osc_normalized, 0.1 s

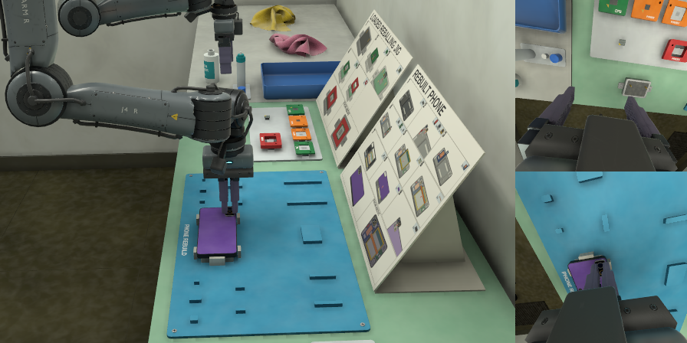R 336 -223 38, 0 0 -100, 100 0 0, 9. L 330 335 146, 2 -2 -100, -4 -100 2, 94. Base. Camera 358 -1350 706, 3 88 -47, 100 -3 -1

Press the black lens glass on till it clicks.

[0.001, 0.000, -0.009, 0.000, 0.000, 0.000, 0.80, 0.000, 0.000, 0.000, 0.000, 0.000, 0.000, -1.00, 0.000, 0.000, 0.000]
